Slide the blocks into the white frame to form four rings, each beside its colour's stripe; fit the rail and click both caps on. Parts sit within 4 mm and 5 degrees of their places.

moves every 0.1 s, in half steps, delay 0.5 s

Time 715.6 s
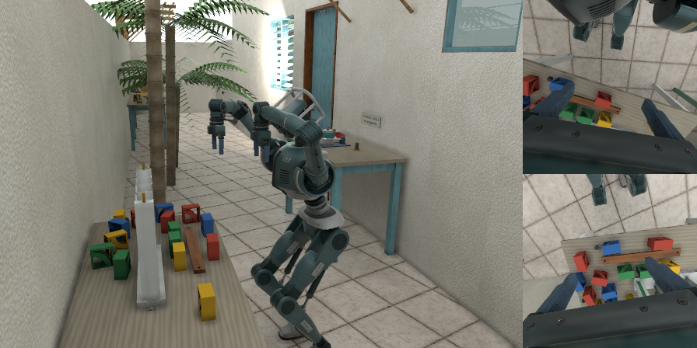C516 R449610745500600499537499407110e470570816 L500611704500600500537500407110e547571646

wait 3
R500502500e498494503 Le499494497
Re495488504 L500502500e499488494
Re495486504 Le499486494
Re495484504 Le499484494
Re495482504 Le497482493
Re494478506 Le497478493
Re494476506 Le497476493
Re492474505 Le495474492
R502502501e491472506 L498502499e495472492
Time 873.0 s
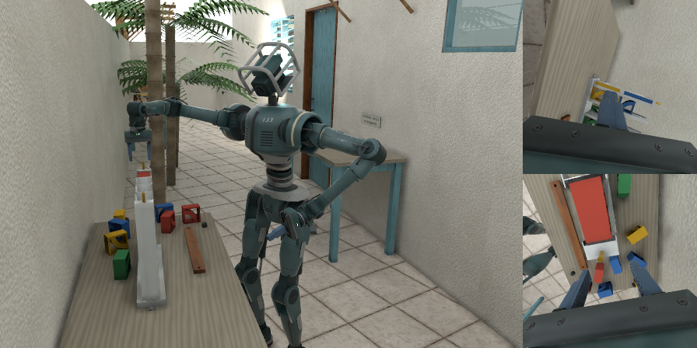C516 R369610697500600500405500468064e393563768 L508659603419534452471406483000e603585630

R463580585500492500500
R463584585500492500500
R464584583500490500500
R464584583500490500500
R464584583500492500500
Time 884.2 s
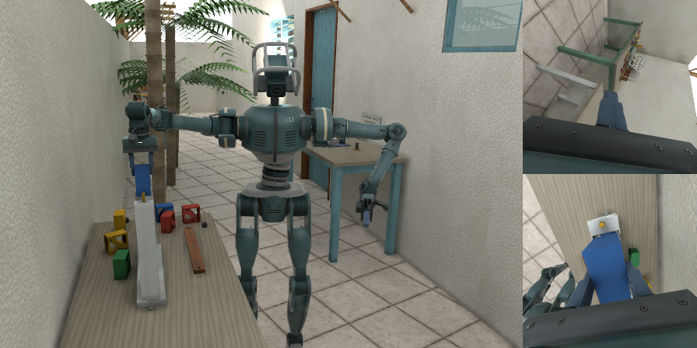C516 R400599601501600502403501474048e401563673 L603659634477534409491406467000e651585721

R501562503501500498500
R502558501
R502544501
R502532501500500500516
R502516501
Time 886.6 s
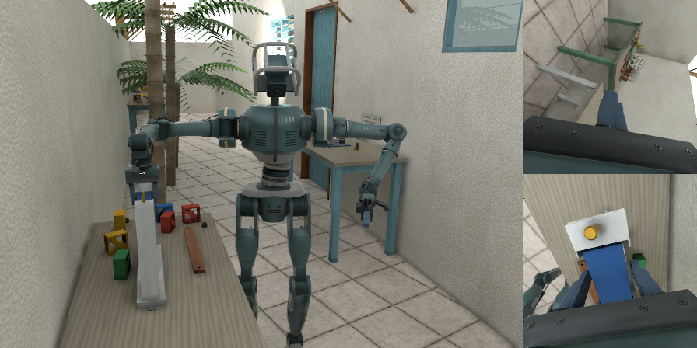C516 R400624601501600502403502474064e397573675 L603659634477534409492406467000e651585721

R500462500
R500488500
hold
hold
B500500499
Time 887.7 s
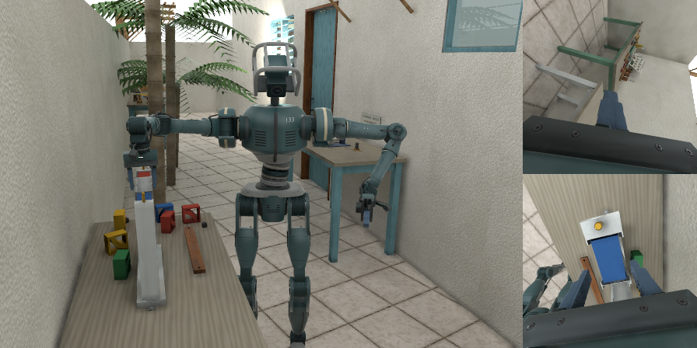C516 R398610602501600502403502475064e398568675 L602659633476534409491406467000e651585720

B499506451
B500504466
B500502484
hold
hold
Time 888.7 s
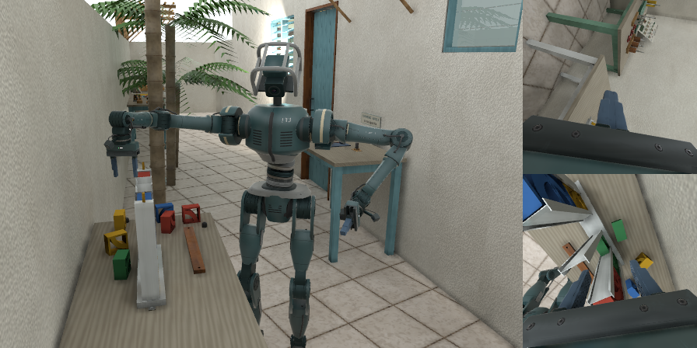C516 R372610638502600501400502501064e391568709 L577659615453534418483406471000e647585685

R434544586500528500500
R436566585499534502500
R441582578499536502500
R449594569500538500500
R454602561500538500500
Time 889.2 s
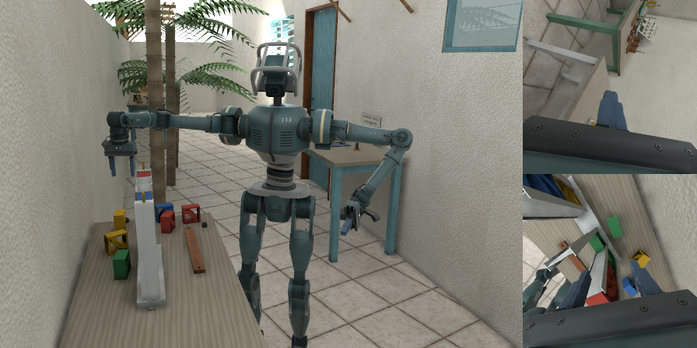C516 R367612646502600501400502505064e389569714 L577659615453534418483406471000e647585685

R458610554499538502500
R463614550499538502500
R466614547499536502500
R467614545501536503500
R468614543501534503500
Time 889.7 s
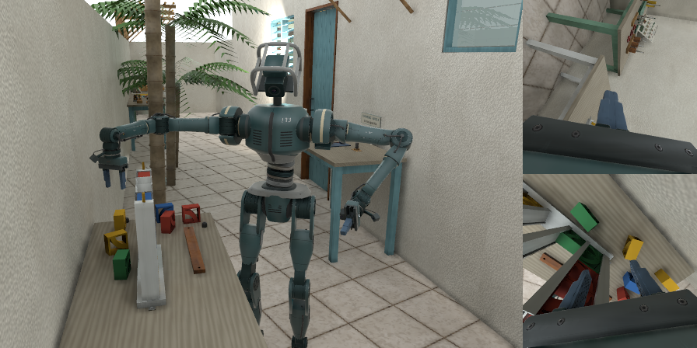C516 R349637669502600500409501542064e385578734 L577659615453534418483406471000e647585685

R470608540499528502500e503534469
R477586533500516500500
R483558523500506500500
R491530514
R496508502499500502500
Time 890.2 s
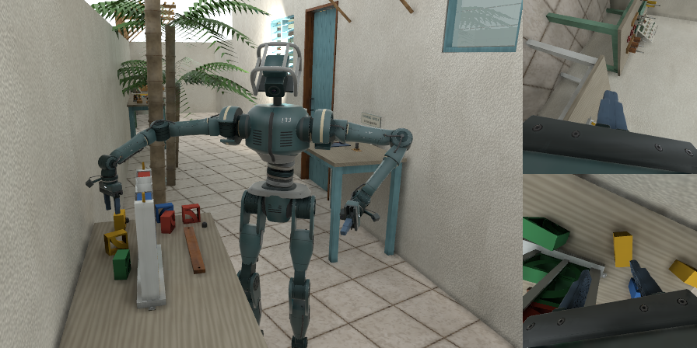C516 R339669682500600500429500570064e385586734 L577659615453534418483406471000e647585685

R498500499
hold
R500504500
R501526498
R500548496500502500500
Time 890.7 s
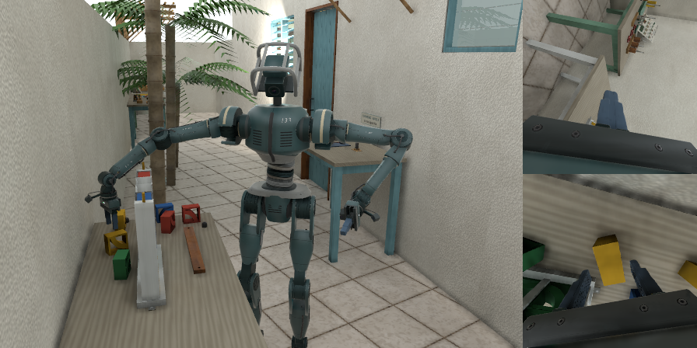C516 R335683687500600500435500576064e386592729 L577659615453534418483406471000e647585686

R499552494
R499546497
R500542500
R500536500500500500460
R500522500502500501460
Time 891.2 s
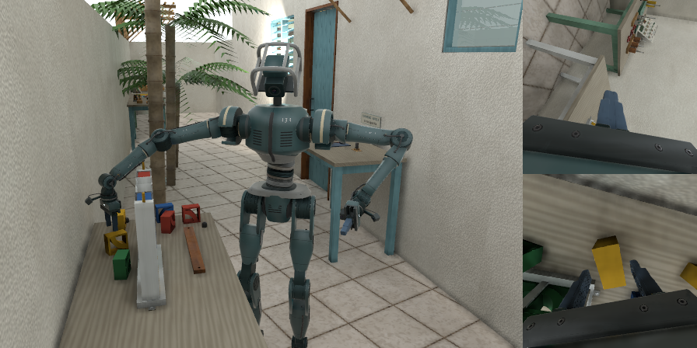C516 R335687687500600500435500576064e387594727 L577659615453534418483406471000e647585686

R500506500502500501460
R499500502500500500460
R500500500500500500490
R500500500500500500490
R500500500500500500490
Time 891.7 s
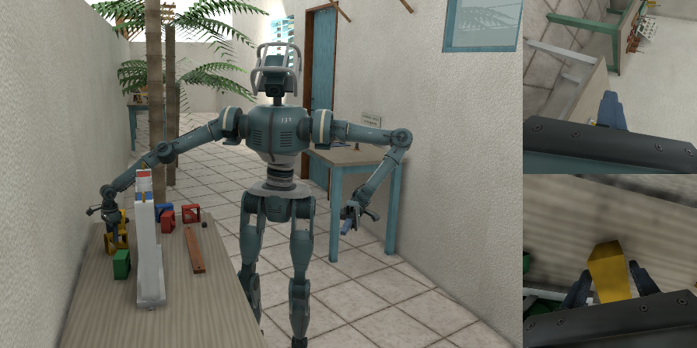C516 R335699686500600500435500576053e393607717 L577659615453534418483406471000e647585686

hold
hold
hold
hold
R499476497
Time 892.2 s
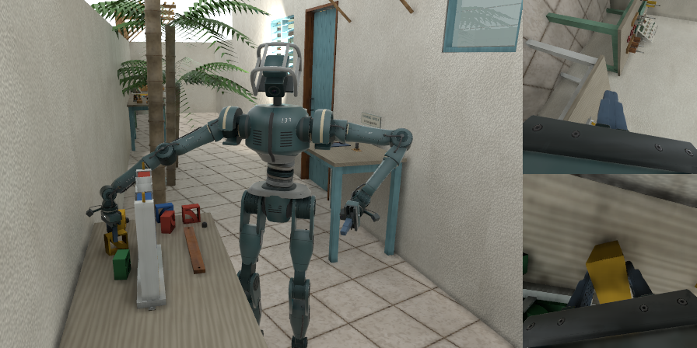C516 R335699686500600500435500576048e393608717 L577659615453534418483406471000e647585686

R499448497
R499412502
R502386501
R500370500
R501368498498502499500
R499368497496506500500
R499368494492510502500
R499368494487518501500
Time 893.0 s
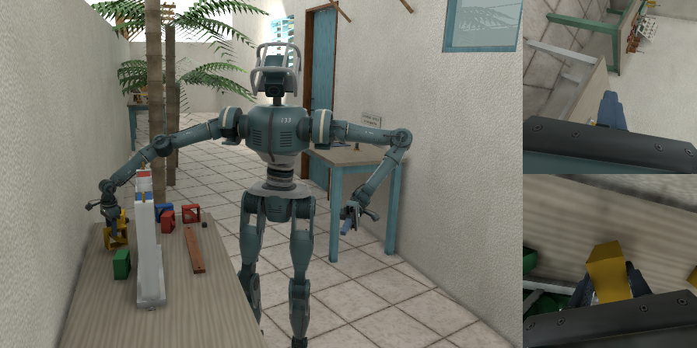C516 R335685686499600500435499576048e386592729 L577659615453534418483406471000e647585686

R500368496485524502500
R502368494482526503500
R505368489480528502500
R513370482481528500500
R525376476484528499500
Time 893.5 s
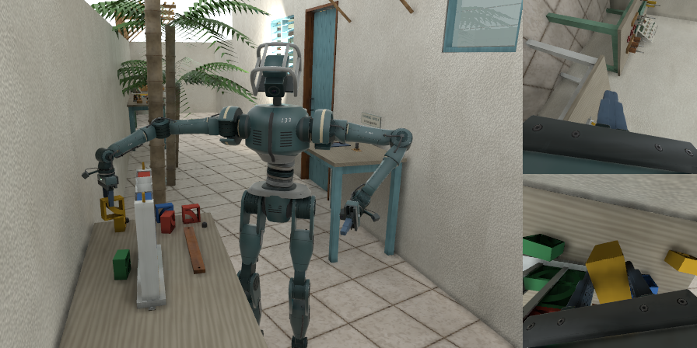C516 R335650686499600496440502580048e385580745 L577659615453534418483406471000e647585686

R543388466485528498500
R561400453486528496500
R577420442489528495500
R591440435493528493500
R601462431494528491500e499482471
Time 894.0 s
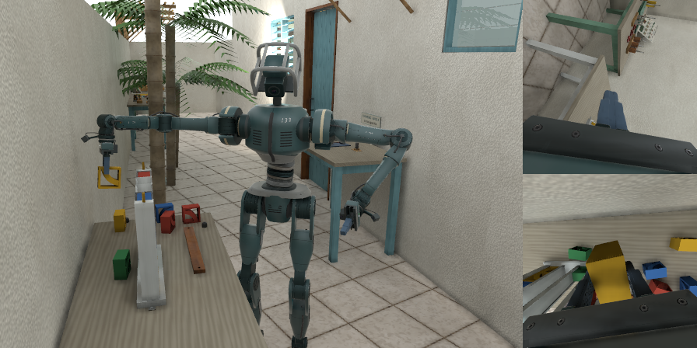C516 R337614683495598480463517591048e386577752 L577659615453534418483406471000e647585686

R604480429496528491500e498482466
R607494428499528490500e498482454
R607502428502528489500e500480443
R607502428504528490500
R608504431506530490500
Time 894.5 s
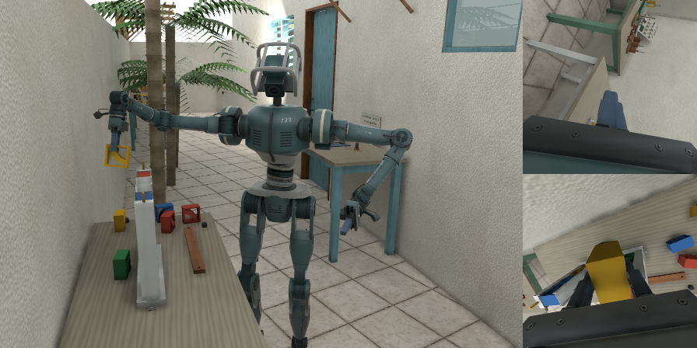C516 R357592669492596472489527596048e385574746 L577659615453534418483406471000e647585685

R608504431509530489500
R608504431512530489500
R607504433514530490500
R608504434515528491500e545472396
R608502434516526494500e555472398
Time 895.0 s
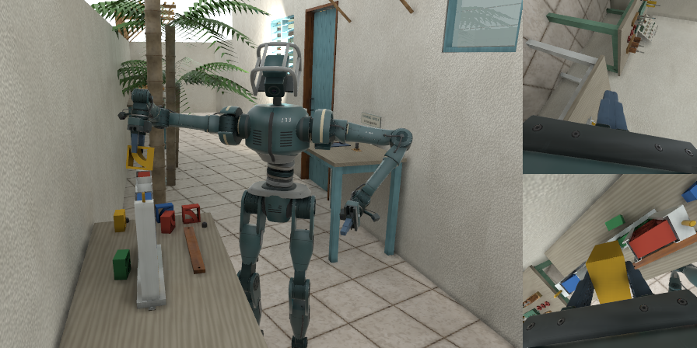C516 R386591649493597476518525595048e386568729 L577659615453534418483406471000e647585685

R607500433513524494500e564480399
R605504432510520495500e571486407
R598504435507514497500e574490417
R580502449504506498500e563492438
R556500464501502498500
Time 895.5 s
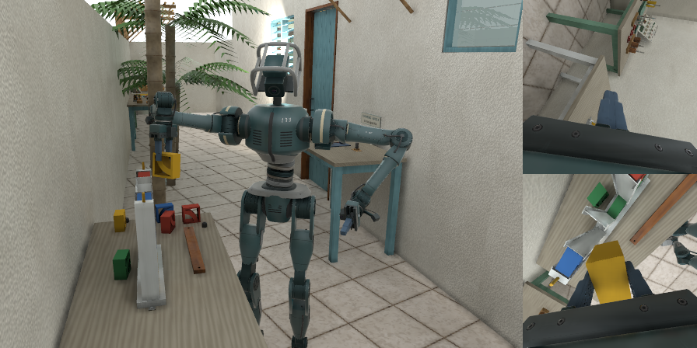C516 R416593630497600492545509589048e397561700 L577659615453534418483406471000e647585685

R525498483
hold
R499496502
hold
hold
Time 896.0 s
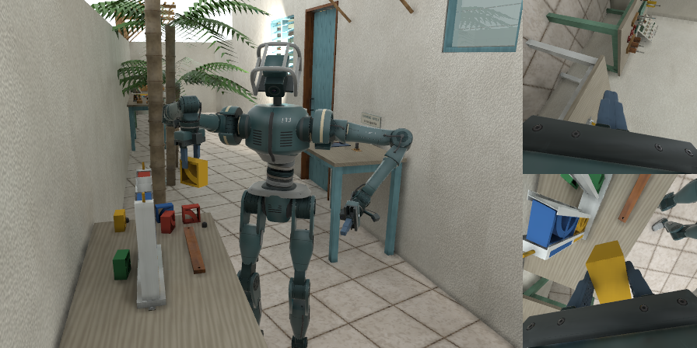C516 R442595614500600501557500582048e415559680 L577659615453534418483406471000e647585685

R500496500
hold
R501496498
hold
R500496500
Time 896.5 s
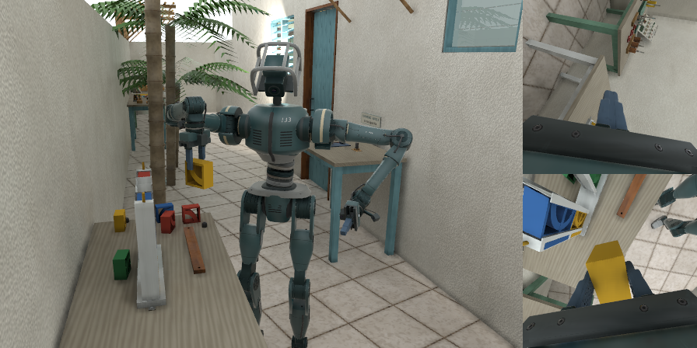C516 R444595613500600500557500582048e415559680 L577659615453534418483406471000e647585685

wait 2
B501501497
B505505489
B512510477
B518515464
B523519453
B528523444
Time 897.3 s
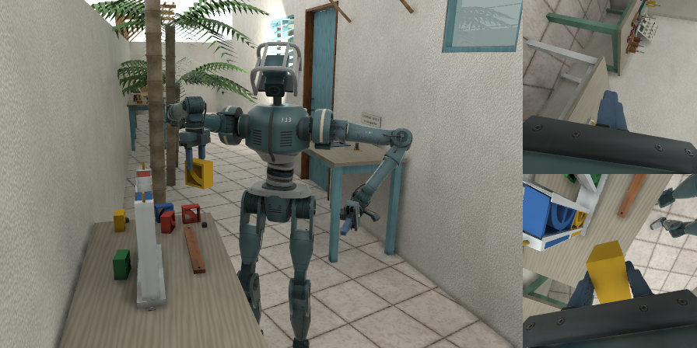C516 R444595612500600500557500582048e415559680 L577659615453534418483406471000e646585685

B532526437
B534528431
B536529427
B538530425
B538529425
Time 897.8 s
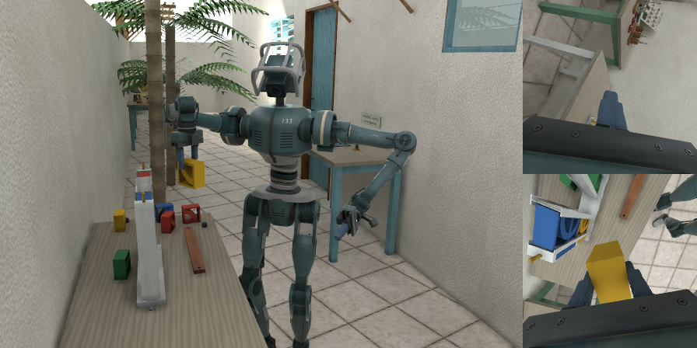C516 R434595613500600500567500574048e414559683 L566659598443534425479406473000e643585654

B536528427
B534527432
B531525439
B526522447
B521518456
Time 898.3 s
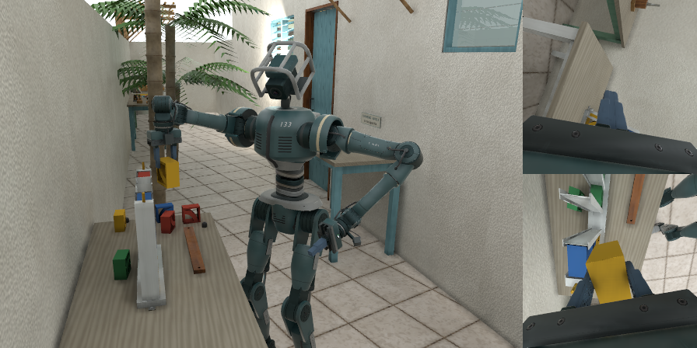C516 R412595617500600500585500553048e412559691 L535659567425534443473406480000e624585599

B516513467
B510508479
hold
hold
hold
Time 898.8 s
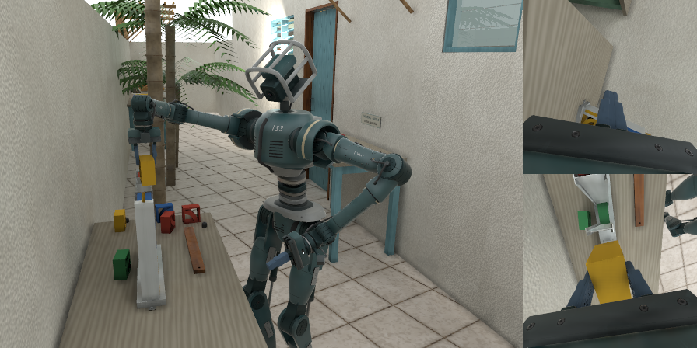C516 R394595625500600500595500532048e412559697 L502660548414534463469406487000e598585560

hold
hold
hold
hold
R504514498 L483492520
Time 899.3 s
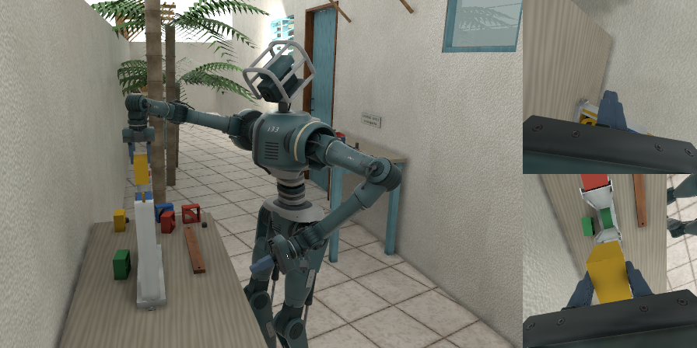C516 R391595628500600500596500527048e412559698 L495659545412534467468406488000e593585555

R505532496498500499500 L462486542
R504538498 L446480558
R502532501 L438476567499502502500
R502528501498500499500 L435474572
R502530501 L434474574500504500500
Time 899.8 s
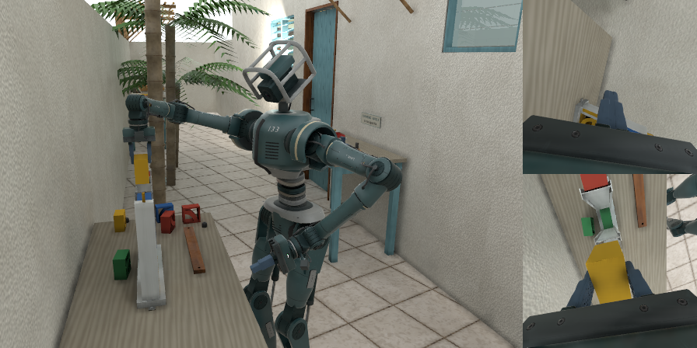C516 R391595628500600500596500527048e412559698 L494659545412534467468406488000e593586555

R500542500 L434474574
R500554500 L434474574499502502500e436560493
R503570499 L435474572499502502500e427560496
R503578499 L435476572499504502500e421558502
R502578501 L434474574
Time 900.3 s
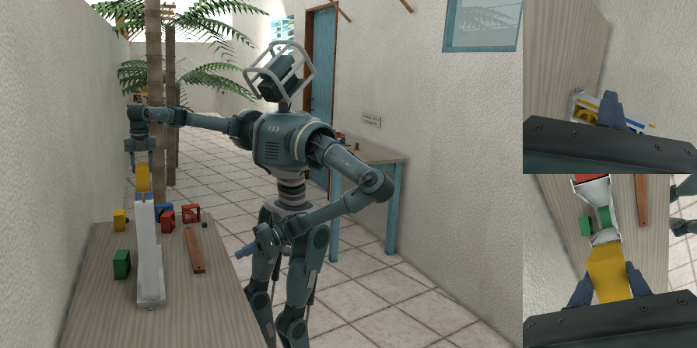C516 R392605628501600499596500527048e410564700 L478653563411533468469406489000e584598552

R502568501 L433474571499502502500
R502550501 L435474572
R502532501 L435474572500504500500
R502516501 L435476572500504500500e401532532
L433476571501502503500e400526538
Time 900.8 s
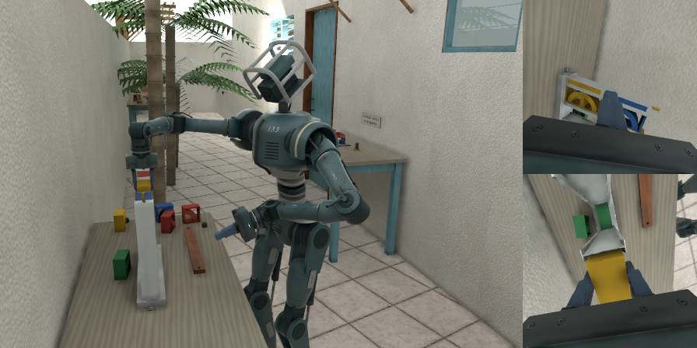C516 R392624627501600499596500527048e409573701 L460646583410533470469405490000e563615552

L430476569499502502500
L429478567
L427480563501504503500
L424484561
L417486552e423492551
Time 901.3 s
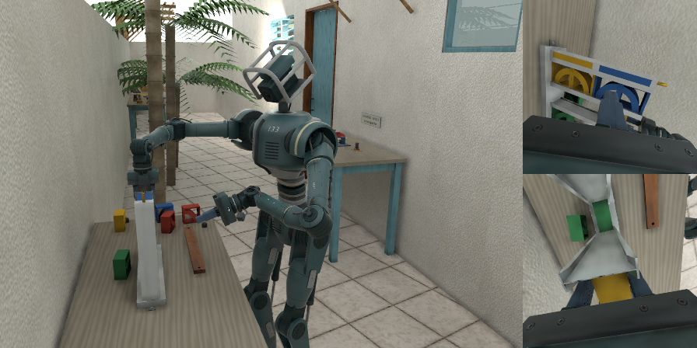C516 R392635628500600499596500526048e409577701 L441639603410532472469405491000e536626561

L416492539
L429502522500502500500
L449506506
L473504497
hold
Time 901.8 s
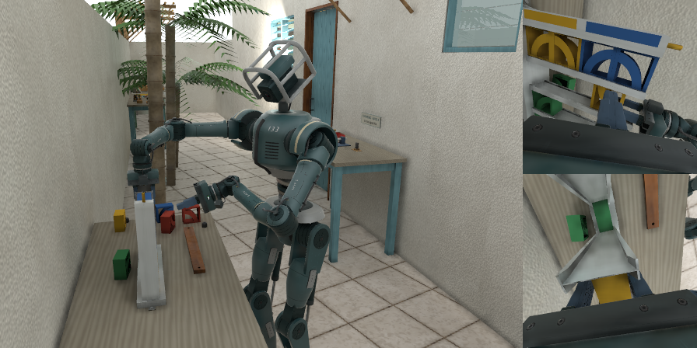C516 R392635628500600499596500526048e409577701 L420634620409531474470405491000e512628576

hold
hold
hold
hold
L502500501
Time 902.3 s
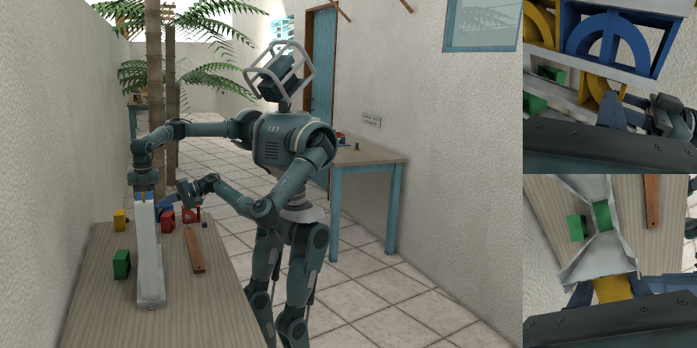C516 R392635628501600499596500526048e409577701 L406635624408531474470405492000e505626581

hold
L502500501
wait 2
L483504496
L465506492
L459504490
L463502491
L480500494
